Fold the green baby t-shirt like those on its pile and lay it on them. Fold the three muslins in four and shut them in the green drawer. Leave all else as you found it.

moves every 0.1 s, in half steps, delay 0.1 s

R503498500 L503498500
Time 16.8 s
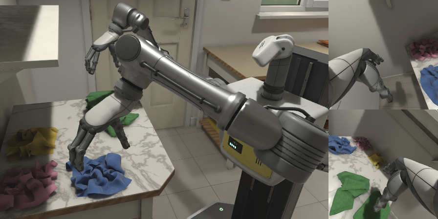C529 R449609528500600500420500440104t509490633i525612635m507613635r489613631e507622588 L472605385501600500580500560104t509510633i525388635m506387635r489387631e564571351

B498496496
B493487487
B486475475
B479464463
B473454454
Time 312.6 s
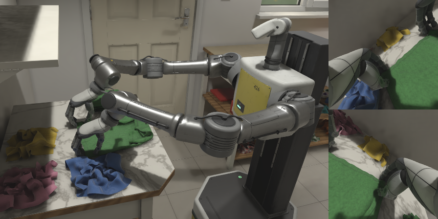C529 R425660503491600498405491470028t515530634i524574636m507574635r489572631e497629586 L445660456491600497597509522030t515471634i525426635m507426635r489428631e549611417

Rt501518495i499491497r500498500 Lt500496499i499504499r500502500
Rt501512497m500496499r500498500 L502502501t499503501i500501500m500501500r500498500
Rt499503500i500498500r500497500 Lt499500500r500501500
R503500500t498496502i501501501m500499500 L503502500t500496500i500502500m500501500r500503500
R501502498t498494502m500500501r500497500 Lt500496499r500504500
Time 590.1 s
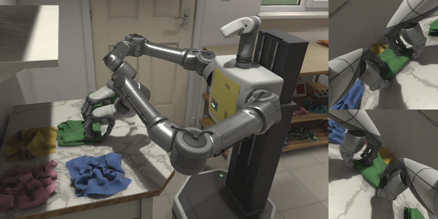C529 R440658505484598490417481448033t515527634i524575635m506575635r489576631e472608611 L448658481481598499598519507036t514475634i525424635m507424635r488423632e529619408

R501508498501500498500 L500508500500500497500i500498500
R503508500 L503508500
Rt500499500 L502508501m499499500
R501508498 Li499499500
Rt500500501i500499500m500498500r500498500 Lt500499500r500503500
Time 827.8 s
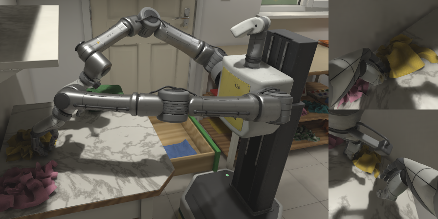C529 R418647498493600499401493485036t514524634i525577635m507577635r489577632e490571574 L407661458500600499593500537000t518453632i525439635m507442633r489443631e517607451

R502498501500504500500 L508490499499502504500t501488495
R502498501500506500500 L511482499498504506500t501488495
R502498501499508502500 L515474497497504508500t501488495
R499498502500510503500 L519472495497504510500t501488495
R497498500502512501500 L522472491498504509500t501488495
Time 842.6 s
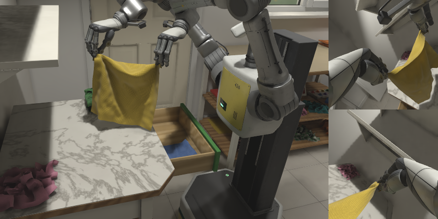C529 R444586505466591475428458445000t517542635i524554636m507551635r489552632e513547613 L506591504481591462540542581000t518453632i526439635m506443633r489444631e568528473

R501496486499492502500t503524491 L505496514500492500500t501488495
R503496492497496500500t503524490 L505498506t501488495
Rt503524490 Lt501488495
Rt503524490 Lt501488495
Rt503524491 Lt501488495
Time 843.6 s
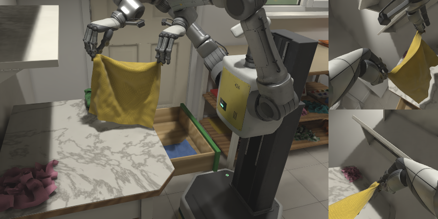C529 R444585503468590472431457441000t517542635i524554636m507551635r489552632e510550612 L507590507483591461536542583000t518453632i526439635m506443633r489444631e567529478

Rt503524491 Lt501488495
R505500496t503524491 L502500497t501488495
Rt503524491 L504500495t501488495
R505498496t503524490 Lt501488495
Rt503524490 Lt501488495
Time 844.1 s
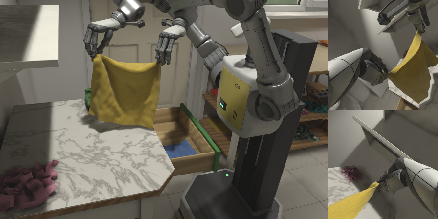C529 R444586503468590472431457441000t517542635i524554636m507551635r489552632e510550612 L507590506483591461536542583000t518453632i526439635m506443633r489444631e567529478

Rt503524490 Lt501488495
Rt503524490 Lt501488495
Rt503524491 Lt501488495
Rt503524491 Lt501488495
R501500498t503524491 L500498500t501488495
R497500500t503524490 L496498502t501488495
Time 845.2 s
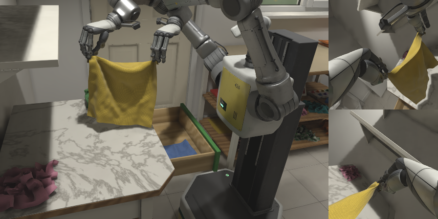C529 R439588504468591473431458441000t517542635i524554636m507551635r489552632e508552612 L501590510484591461535542584000t518453632i526439635m506443633r489444631e565530482

R472518501t503524491 L469496514t501488495
R475518496t503524490 L473496509502498501500t501488495
R478520496t503524490 L478498506500496500500t501488495
R484518495t503524490 L483498502t501488495
R490520497500500500500t503524490 L489498501502496501500t501488495
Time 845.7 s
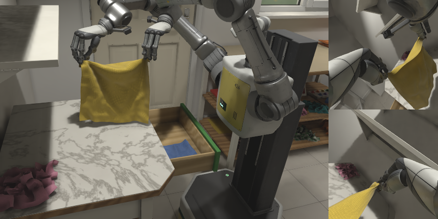C529 R431593504468591473431458441000t517542635i524554636m507551635r489552632e504556611 L493589513486591460532542585000t518453632i526439635m506443633r489444631e562533489

R495518494t503524490 L495500496t501488495
R500520487503500500500t503524491e492502484 L500508487t501488495
R505520481t503524491e493498480 L505518481t501488495
R507520475501500498500t503524491e492498474 L507524475t501488495
R507520470t503524490 L509524472503500500500t501488495
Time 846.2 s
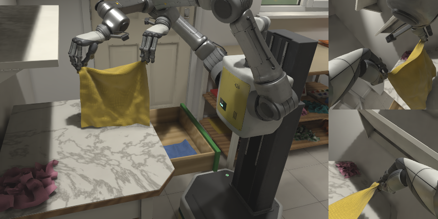C529 R430599501468591474431459441000t517542635i524554636m507551635r489552632e502557608 L492592511486591461530542586000t518453632i526439635m506443633r489444631e560534489

R507518470501500498500t503524490 L509522469t501488495
R510516467t503524490 L507516468503500500500t501488495
R508514466501500498500t503524490 L507514465503500500500t501488495
R508512463501500498500t503524491 L508512463t501488495
R508512460502500497500t503524491 L508512460502500497500t501488495
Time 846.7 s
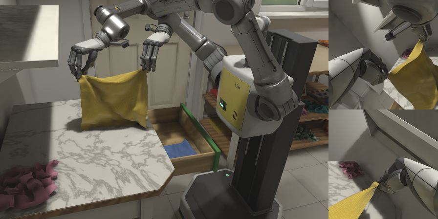C529 R431604493470592474430460440000t517542635i524554636m507551635r489552632e500556600 L493597503486592463531540587000t518453632i526439635m506443633r489444631e560533481

R509512459t503524491 L509512459504500498500t501488495
R510514457503500500500t503524490 L510514457t501488495
R509514459503500500500t503524490 L510514457503498500500t501488495e504498468
R510516457502500497500t503524490 L509518459504500498500t501488495
R509520459502500497500t503524491 L509520459504500498500t501488495
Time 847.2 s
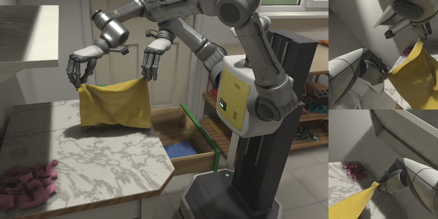C529 R432608483472593477430463439000t517542635i524554636m507551635r489552632e499556590 L495601492487593465531537588000t518453632i526439635m506443633r489444631e561532472

R508522456502500497500t503524491 L508522456504500498500t501488495
R508524456502500497500t503524491 L508524456504500498500t501488495
R508524456502500497500t503524490e493512450 L508524456504500498500t501488495
R510526457t503524490i497486494 L508526456504500498500t501488495
R510524457504500498500t503524491 L508526456506500499500t501488495
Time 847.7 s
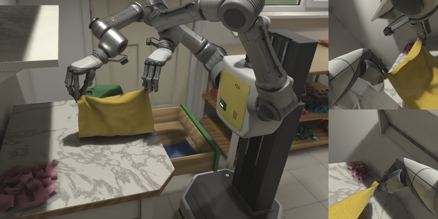C529 R434614472475595479428467438000t517542635i525554636m507551635r489552632e497559579 L496608481489594469532533589000t518453632i526439635m506443633r489444631e562533461

R510526457t503523491 L508526456506500499500t501488495
R507526458502500497500t503523491 L510524457504498498500t501488495
R507526458502500497500t503523491 L509524459504498498500t501488495
R508524460502500497500t503523491 L508524460504500498500t501488495e504508465
R509522462502500497500t503523491 L508524460504500498500t501488495
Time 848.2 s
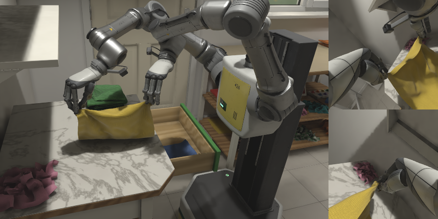C529 R436622461478596482427471438000t517542635i525555636m507552635r489552632e496563567 L498615470490596473532529590000t518453632i526439635m506443633r489444631e562535450

R509522462504500495500t503523491 L508522460504500498500t501488495
R508524460504500495500t503523491 L508524460506500499500t501488495
R506526462502500497500t503523491 L506524462506500499500t501488495e499524449
R508524463502500497500t503523491 L508522463506500499500t501488495
R508522463502500497500t503523491 L508522463504500498500t501488495
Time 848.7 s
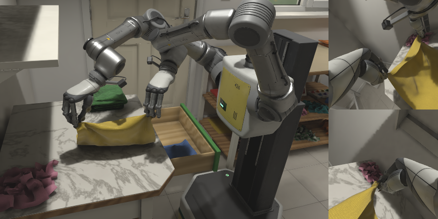C529 R437628451482597485426476437000t517543635i525555636m507552635r489552632e495569556 L499622460492597478532524592000t518453632i526439635m506443633r489444631e564539440

R507522465502500497500t503523491 L508522463504500498500t501488495
R506522466502500497500t503523491 L507524465504500498500t501488495
R506520466502500497500t503523491 L506522466506500499500t501488495
R506520469502500497500t503523491 L506520469504500498500t501488495
R507516475502500497500t503523491 L507516475504500498500t501488495
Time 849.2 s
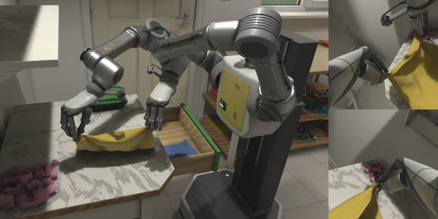C529 R439635441486598488425481436000t517543635i525555636m507552635r489552632e495578544 L501629450493598482533519593000t518453632i526439635m506443633r489444631e566544428

R505510484t503523491 L505510484t501488495
R502504494t503523491 L502504491t501488495
Rt503523491 L501500498500500500500t501488495
R502498504500500500500t503523491 Lt501488495
Rt503523491 Lt501488495
Rt503523491 Lt501488495
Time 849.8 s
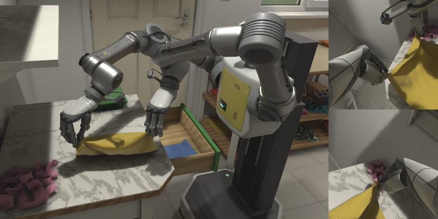C529 R439637438487599489425483436000t517543635i525555636m507552635r489552632e495580541 L501631447494598484533517593000t518453632i526439635m506443633r489444631e567545425

Rt503523491 Lt501488495
Rt503523491 Lt501488495
R501498506t503523491 L501498506t501488495
R500498507t503523491 L500498507t501488495
Rt503523491 Lt501488495
Rt503523491 Lt501488495
Rt503523491 Lt501488495
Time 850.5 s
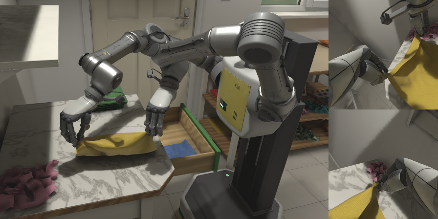C529 R439637438487599489425483436000t517543635i525555636m507552635r489552632e495580542 L501631448494598484533517593000t518453632i526439635m506443633r489444631e567545426

Rt503523491 Lt501488495
R502496504t503523491 L502498504t501488495
R501496506t503523491 L501498508t501488495
R501496508498500499500t503523491 L502498517498498499500t501488495
R502496514496498499500t503523491 L503498525496498499500t501488495
R501496521494498498500t503523491 L503500532494498498500t501488495
R501496526492498497500t503523491 L502502540492498497500t501488495e469492544
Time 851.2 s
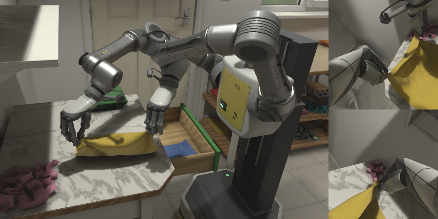C529 R439636441487598487426482436000t517543635i525555636m507552635r489552632e494579545 L502631452495598481532519593000t518453632i526439635m506443633r489444631e564544430

R499498524492498497500t503523491 L502506540492496497500t501488495
R499498524492496497500t503523491 L501506538494496498500t501488495
R501498526492496497500t503523491 L500508536494496498500t501488495
R501500526492498497500t503523491e488500531 L500510536492498497500t501488495
R498504526492498497500t503523491 L499514537492498497500t501488495
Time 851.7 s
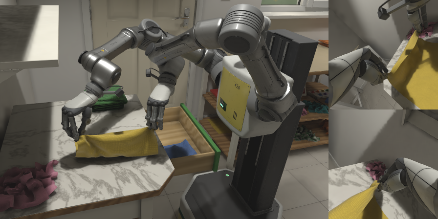C529 R439636446490598481427480435000t517543635i525555636m507552635r489552632e491578553 L502633460498597476530524592000t518453632i526439635m506443633r489444631e558543439

R497510528492498497500t503523491 L499516534494498498500t501488495
R494518531492498497500t503523491 L498520532494498498500t501488495
R497522530494498495500t503523491 L497524530494498495500t501488495
R498524529494498495500t503523491 L497526530494498495500t501488495
R497526528492498497500t503523491 L498528529494498498500t501488495
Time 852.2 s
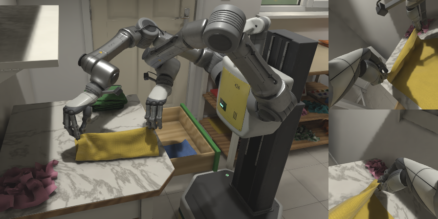C529 R437641453494596474427478435000t517543635i525555636m507552635r489552632e487580563 L501639469502595469529529591000t518453632i526439635m506443633r489444631e547546452

R497526528492496497500t503523491 L498526529494498498500t501488495
R497522528494496495500t503523491 L498524529494498498500t501488495
R496520525494498495500t503523491 L498522526494498498500t501488495
R499518522492500497500t503523491 L499520524494500498500t501488495e475518539
R499516522494500495500t503523491 L499520524495500496500t501488495e478518539
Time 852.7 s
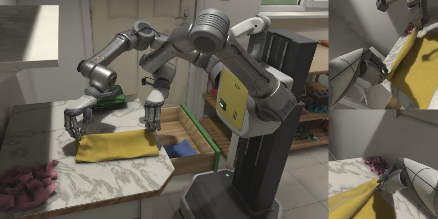C529 R436648460498594467428476435000t517543635i525555636m507552635r489552632e484585572 L500645476504593464528534590000t518453632i526439635m506443633r489444631e540551463

R499514522494500495500t503523491 L499518524495500496500t501488495
R497514520495498496500t503523491 L497516523495500496500t501488495
R497512518495498496500t503523491 L497516520497500498500t501488495
R498510516495500496500t503523491 L498514519497500498500t501488495
R499510514495500496500t503523491 L499512517497500498500t501488495
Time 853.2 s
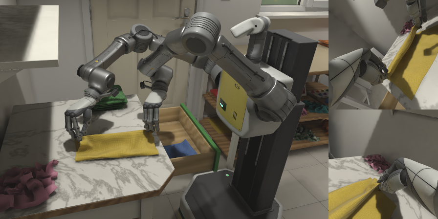C529 R435651464502593463427476436000t517543635i525555636m507552635r489552632e482589578 L499649481507592460529536589000t518453632i526439635m506443633r489444631e536554469

R501506511497500498500t503523491 L499508514t501488495
R502504507497500498500t503523491 L501506508498500499500t501488495
R502500501t503523491 L500502503t501488495
Rt503523491 Lt501488495
Rt503523491 Lt501488495
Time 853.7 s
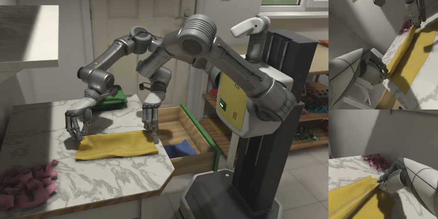C529 R434652466503592461427475436000t517543635i525555636m507552635r489552632e481592581 L498651484508591459529537588000t518453632i526439635m506443633r489444631e534557473

Rt503523491 Lt501488495
Rt503523491 Lt501488495
Rt503523491 Lt501488495
Rt503523491 Lt501488495
R505498496t503523491 L504500495t501488495
Rt503523491 Lt501488495
Rt503523491 Lt501488495
Rt503523491 Lt501488495
Rt503523491 L503498500t501488495
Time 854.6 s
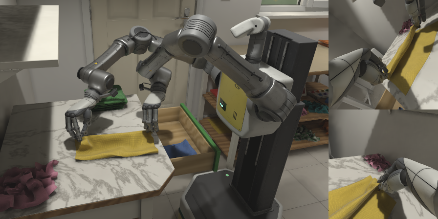C529 R435653466503592461427476436000t517543635i525555636m507552635r489552632e481592581 L498651483508591459529537588000t518453632i526439635m506443633r489444631e534557473

Rt503523491 Lt501488495
R502498497503500502500t503523491 L503498500502500501500t501488495
R502496497508500503500t503523491 L503496500508500503500t501488495
R504494495516500505500t503523491 L504496498516500505500t501488495
R505492494524500505500t503523491 L505496496522500507500t501488495
R507492490530500507500t503523491 L505496496530498507500t501488495
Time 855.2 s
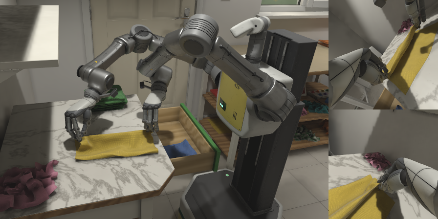C529 R434652466501595468427479435000t517543635i525555636m507552635r489552632e481590578 L498651484506594466529531591000t518453632i526439635m506443633r489444631e535556470

R504494491532498507500t503523491 L505494496534498508500t501488495
R504494491535498507500t503523491e519476436 L504494495536500510500t501488495
R503494492537500508500t503523491e521478433 L502496497534500511500t501488495
R504492491536500510500t503523491e522482431 L504498498536500510500t501488495
R503496492536500510500t503523491 L504498498536500510500t501488495
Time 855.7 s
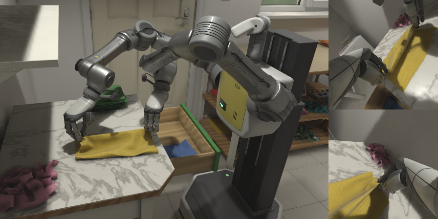C529 R435651465495600497429495430000t517543635i525555636m507552635r489552632e486583565 L498651484498600494526506596000t518453632i526439635m506443633r489444631e540554452

R503500492534500508500t503523491 L502498497536500510500t501488495
R505498494534502508500t503523491 L502500497536500510500t501488495
R504498495534502511500t503523491 L502500497536500510500t501488495
R502498494534500511500t503523491 L502500497534502511500t501488495e535518428
R502500494534500508500t503523491 L504500498534502511500t501488495
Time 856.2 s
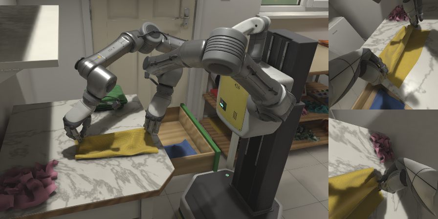C529 R435651464488595527428510431000t517543635i526555636m507552635r489552632e492581548 L498651485489596526527478594000t518453632i526439635m506443633r489444631e547556432

R504502495534502508500t503523491 L503500500533500510500t501488495
R504502495531502509500t503523491 L503502500531500509500t501488495
R502502497527500508500t503522491 L503502500528502506500t501488495
R501500498518500506500t503522491 L503502500521502506500t501488495
R502498501512500504500t503522491 L502500501512500504500t501488495
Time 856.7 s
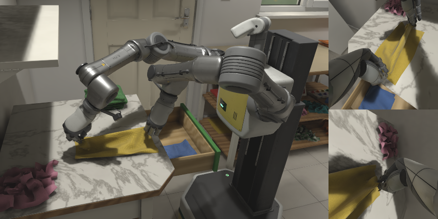C529 R435652463482584551427524436000t517543635i526555636m507552635r489552632e499586532 L498651485483584551531456584000t518452632i526439635m506443633r489444631e556562416

Rt502522491 L502500504506500502500t501488495
Rt502522491 Lt501488495
Rt502522491 Lt501488495
Rt502522491 L502498501t501488495
Rt502522491 Lt501488495
R501498506t502522491 L501498506t501488495
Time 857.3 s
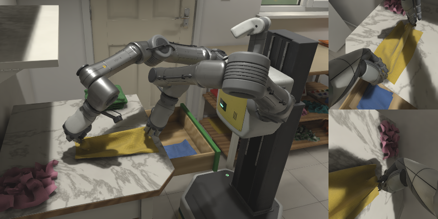C529 R435652464482582554426525437000t517543635i526555636m507552635r489552632e501588529 L498652485481582554531453582000t518452632i526439635m506443633r489444631e558564413

R498500509t502522491 L498500509t501488495
R497502513t502522491 L497504513t501488495m500501500
R498506516500502500500t502522491 L497508513t501488495
R499508514t502522491 L497510513t501488495
R500510510t502522491 L499512512t501488495
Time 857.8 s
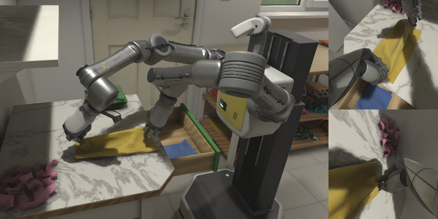C529 R434653466482582555426525438000t517543635i526555636m507552635r489552632e500587530 L497653487482582554531453582000t518452632i526439635m507443633r489444631e556564414

R502512504497500500500t502522491 L501514506497500498500t501488495
R503516500493500500500t502522491 L502514501494500498500t501488495
R505516496491500498500t502522491 L503512500491500498500t501488495
R505514496490500497500t502522491 L503512500490500497500t501488495
R506510495488500496500t502522491 L504510498490500497500t501488495
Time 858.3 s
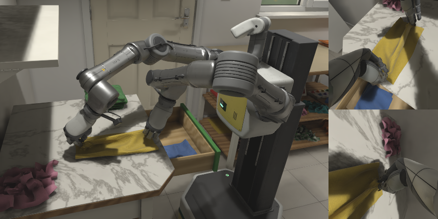C529 R435657465483585550426523436000t517543635i526555636m507552635r489552632e498588532 L497657487483585550530457585000t518452632i526439635m507444633r489444631e552565418

R505508494488500496500t502522491 L504508498490500497500t501488495e487492520
R504506495492500497500t502522491 L502504497492500497500t501488495
R504502498496500499500t502522491 L502502497494500498500t501488495
Rt502522491 Lt501488495
Rt502522491 Lt501488495
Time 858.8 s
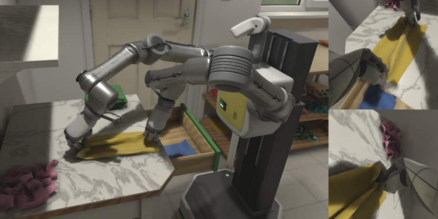C529 R435659463485588545427520435000t517543635i526555636m507552635r489552632e497588534 L498659486485588545530461587000t518452632i526439635m507444633r489444631e550564421

R500498503498500499500t502522491 Lt501488495
Rt502522491 Lt501488495
Rt502522491 Lt501488495
Rt502522491 Lt501488495
Rt502522491 Lt501488495
R502496504t502522491 L502498504t501488495
R501496506t502522491 L501498506t501488495
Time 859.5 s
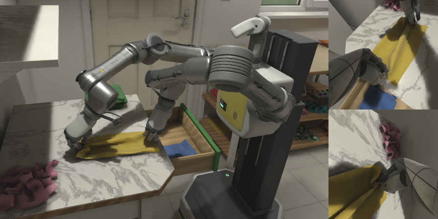C529 R435659463485588544427520435000t517543635i526555636m507552635r489552632e496588534 L498659486485588545530461587000t518452632i526439635m507444633r489444631e550563421

Rt502522491 Lt501488495
R502498504t502522491 Lt501488495
Rt502522491 Lt501488495
Rt502522491 Lt501488495
Rt502522491 Lt501488495
Rt502522491 L503498502497500498500t501488495
R500498503497500500500t502522491 L502500504495498496500t501488495
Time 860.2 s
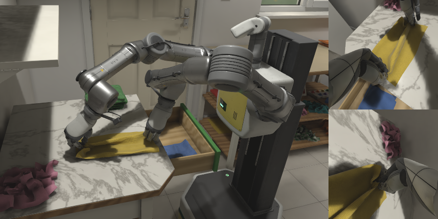C529 R435659464485588544427520435000t517543635i526555636m507552635r489552632e496588535 L498659486485589544529461587000t518452632i526439635m507444633r489444631e550563422

R501498506494500498500t502522491 L501500506491494496500t501488495
R500498507491498496500t502522491 L500500507488492493500t501488495
R498498509488498496500t503522491 L498500509483490489500t501488495
R497498510486498495500t503522491 L500500507480488490500t501488495
R500498510486496495500t503522491 L500500507479486489500t501488495
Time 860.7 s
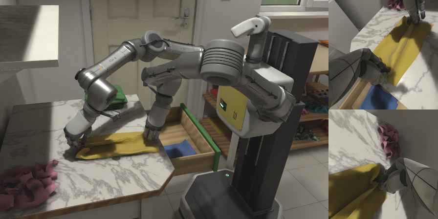C529 R435659465487592537428517432000t517543635i526555636m507552635r489552632e493586540 L497659487489594532520470593000t518452632i526439635m507444633r489444631e544562431

R498498509486496495500t503522491 L500500507479486489500t501488495
R498500509485498493500t503522491 L498502509479486489500t501488495
R500502510483498492500t503522491 L500502507479486489500t501488495
R497500510482496494500t503522491 L500500507477486490500t501488495
R498500509482496494500t503522491 L500500507479488491500t501488495
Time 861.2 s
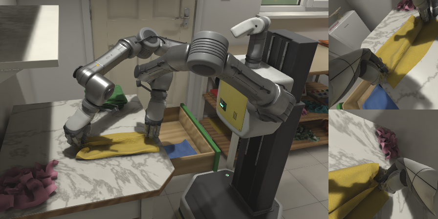C529 R434660466491596525431512429000t517543635i526555636m507552635r489552632e490586548 L497660487495599514507486599000t518452632i526439635m507444633r489444631e538561442

R500502510483496492500t503523491 L500502507480488493500t501488495
R500500507485496493500t502522491i496486494 L500502507482490494500t501488495
R499500502491498496500t502517494i497490496m499497498r500502500 L500502507488492496500t500492497i498509497m500499500r500499500
Rt501510497i499495498m499500499r500503500 L501500506t499501500i498504499m500497501r500496500
R498500496t500500499i500503499m500506499r500508500 L504500505t498510502i499497500m500492502r500492500
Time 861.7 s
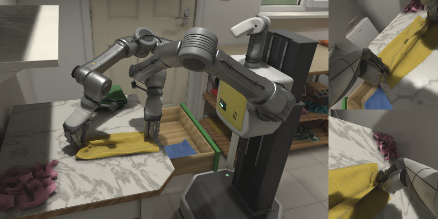C529 R434660467496599514433507426000t517543635i525556636m506553635r489553632e486588556 L497660489500600499497501600000t518453632i525439635m507442633r489443631e533563455

R496500495t500502499i499500499m500504500r500503500 L502500507t498509503i499499500m500495502r500494500
R496500495t500498500i499503499m500507501r500505500 L501500508t498512502i500494500m500494501r500493500
R498498496t500499500m500503501 L501500508t499505501i500497500m500498500r500497500
R498498496499500502500t499496499i499507499m500505500r500506500 L502500507t499505500i500493500m500495500r500495500
R498498496t500498500i500504500m500501500r500502500 L502498507t500501500i500496501m500499500r500499500
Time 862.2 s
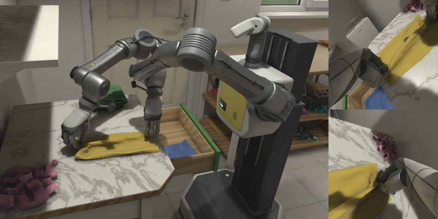C529 R433660466496599514433507426001t517542635i525559635m507560636r489560632e486590555 L497660490500600500497500600014t516465634i525434635m507435635r489434631e532563456

R500498497t499496500i500504501m500504500r500504500 L501498508t499503500i500494501m500496501r500496500
R498498499 L501498508t500501500i500498500m500498500r500498500
R498496499t499495500i500505500m500506500r500506500 L501498508t499504500i500496500m500495500r500495500
R498494499t500499500i500502500m500501500r500501500 L501498508t500501500i500500499m500499500r500499500
R500492500t500497500i500504500m500503500r500503500 L501498508t499504500i500498500m500497500r500497500
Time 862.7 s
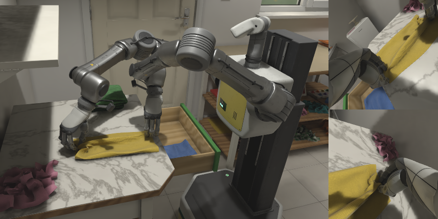C529 R432660465495599513433507426013t516536634i525565635m507565635r489566632e486590554 L497660492500600500497500600023t515468634i525428636m507430635r489429631e532563457

R499490502t500499500i500501500m500501500r500501500 L501496508t500501500i500501500m500499500r500499500
R499486502t499495500i500504500m500505500r500505500 L501490508t499505500i500497500m500496500r500496500e500496510
R500482500t500499500i500501500m500501500r500501500 L501484508500502500500t500501500i500501500m500499500r500499500
R502476501496502499500t499496500i500503500m500504500r500504500 L502480507497506500500t499504500i500497500m500496500r500496500
R503472502492506501500t500499500i500501500m500501500r500501500 L503476502497510500500t500501500i500499500m500499500r500499500
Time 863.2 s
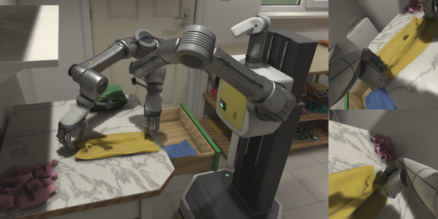C529 R431657465495599513433506426020t516533634i525569635m507569635r489569632e486590554 L497658494500600500498500600029t515472634i525427635m507427635r489426631e532562459

R502464507486510502500t499496500i500504500m500504500r500504500 L505468504494516501500t499504500i500496500m500496500r500496500
R502458507483514502500t500499500i500501500m500501500r500501500e505470524 L508460503494522501500t500501500i500499500m500499500r500499500
R503456510482514501500t499496500i500504500m500504500r500504500 L509458502492522501500t499503500i500497500m500497500r500497500
R504458508484512501500t499494500i500506500m500506500r500506500 L507460500494520501500t499505500i500495500m500495500r500495500
R502468507489508501500t499493500i500507500m500506500r500506500 L506468502496514499500
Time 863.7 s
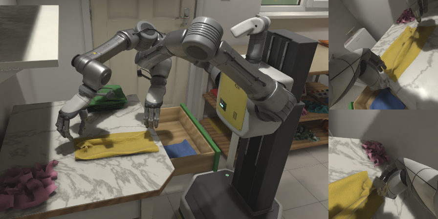C529 R431648466495600500426496433028t515529634i525573635m507573635r489573632e487582560 L498650495499600494514506599036t514475634i525423635m507423635r489422631e536556460

R501478506492504501500m500504500r500504500 L504480501497508500500
L503490500499504502500
R502496501 L503496500
hold
hold
L503498500
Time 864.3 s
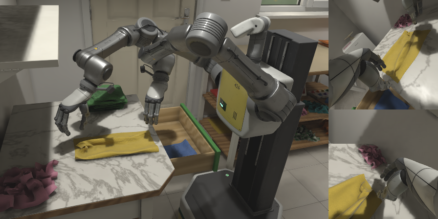C529 R431644466494600495424493435039t514523634i525579635m507578635r489579632e487579564 L498646495499600493520507598045t514479634i525419635m507419635r489418631e539553460

hold
hold
R504498498 L502498497
R504498498500502500500
hold
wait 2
